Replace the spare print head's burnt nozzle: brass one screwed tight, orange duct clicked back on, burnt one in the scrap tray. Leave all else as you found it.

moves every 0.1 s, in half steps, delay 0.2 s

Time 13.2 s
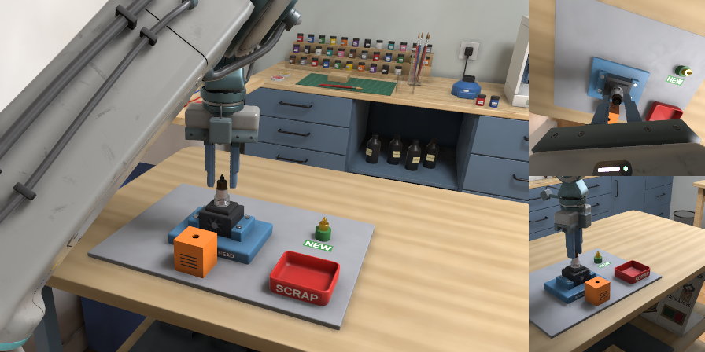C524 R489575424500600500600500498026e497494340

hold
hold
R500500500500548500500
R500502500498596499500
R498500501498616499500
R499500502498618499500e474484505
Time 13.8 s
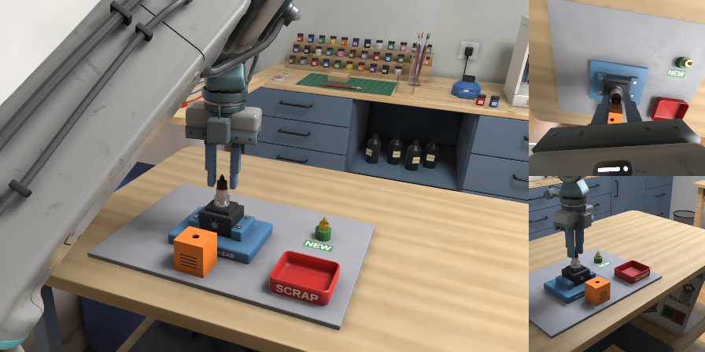C524 R490575424500600500597500475026e497493340

R500498500500618500500
R501500498500618500500
R500500500498618499500
R500500500498618499500
R500500500498618499500
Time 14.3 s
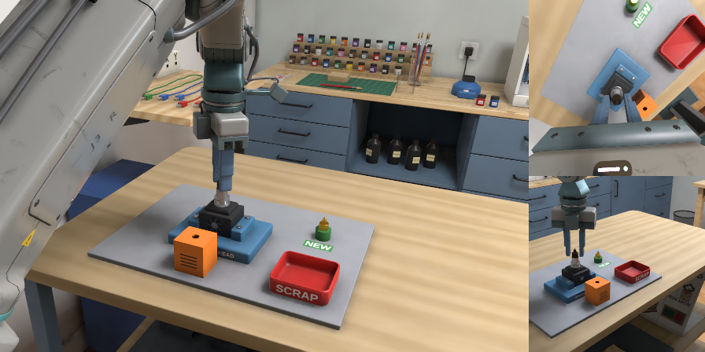C524 R489575424500600501525501403026e489489341

R500500500498618499500
R500500500498618499500
R500500500500618500500
R500500500500618500500
R502500501498618499500
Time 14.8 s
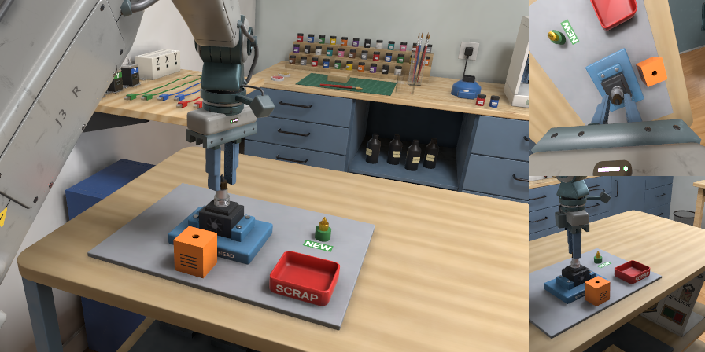C524 R489575424500600500427500432026e480486343

R500500500498618499500
R500500500500618500500
R500500500500618500500
R500500500500618500500
R500500500498618499500
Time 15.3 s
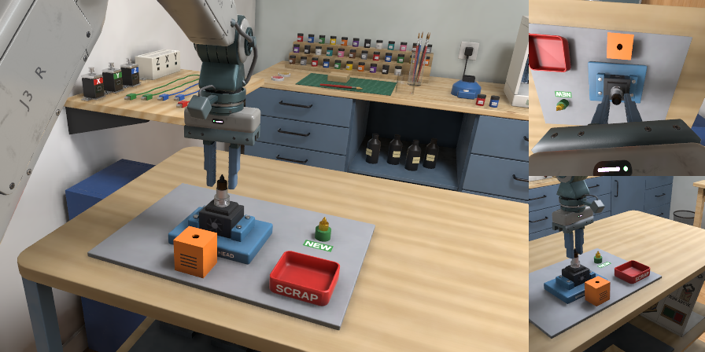C524 R489575425500600501405500532026e472484345

R501500498498618499500
R500500500500618500500e479502507
R500500500500618500500
R501500498500618500500
R500500500500616500500
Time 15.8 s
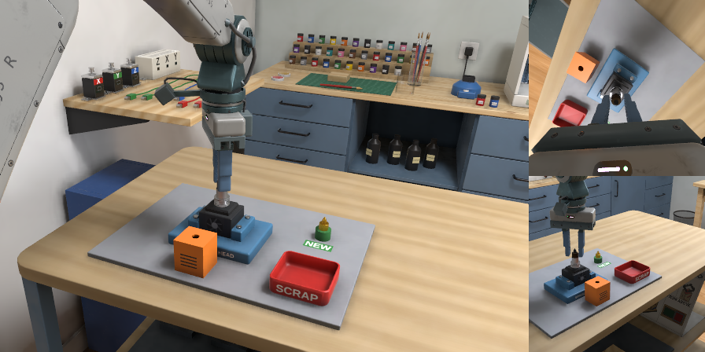C524 R489575425500600500482500598026e464484347

R500500500500618500500
R500500500500618500500
R500500500500618500500
R500500500500618500500
R500500500500618500500
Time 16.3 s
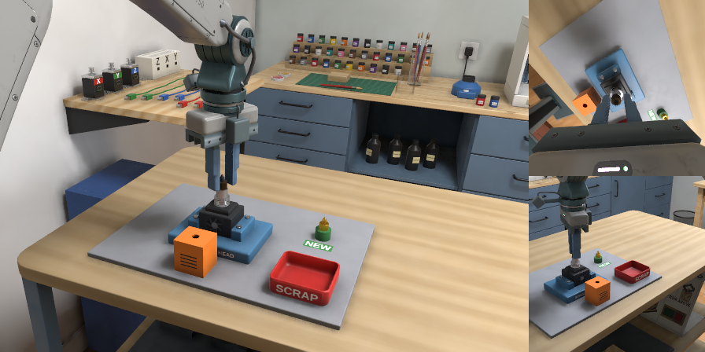C524 R489575424500600500578500563026e457484349

R500500500500610500500
R500500500500570500500
R500500500500526500474
hold
hold
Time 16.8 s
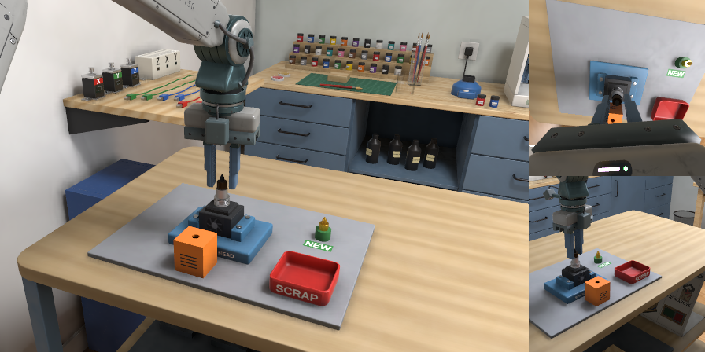C524 R489575425500600501599500483026e450486351

hold
R500498500500500500500
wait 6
R500498500500452500500
R500498500500404500500
R500498500500384500500
R500498500500382500500
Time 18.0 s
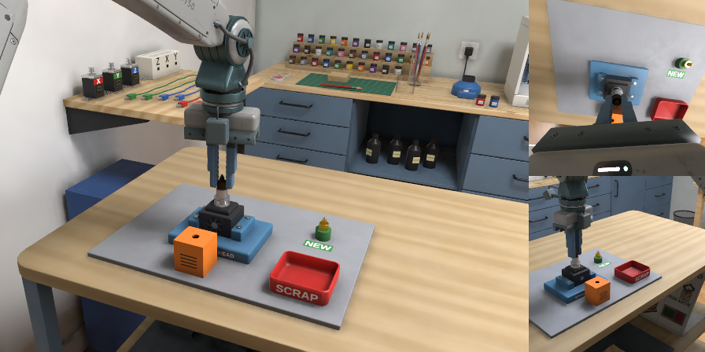C524 R489575425500600501600500495016e451486351

R502498501500382500500
R502498501500382500500
R502498501500382500500
R502498501502382501500
R502498501502382501500
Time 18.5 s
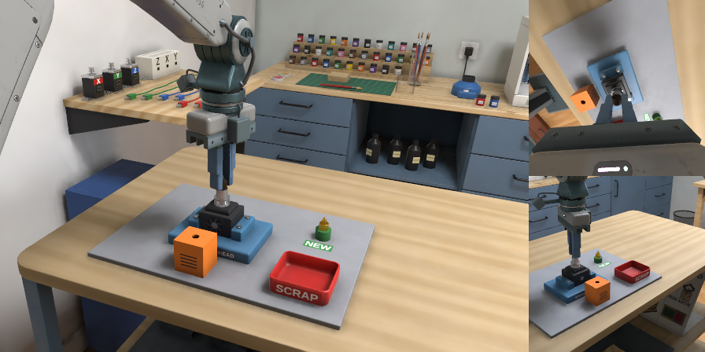C524 R489575424500600500553500585016e459484349

R502498501502382501500
R502498501502382501500
R501498502502382501500
R501498502502382501500
R501498502502382501500
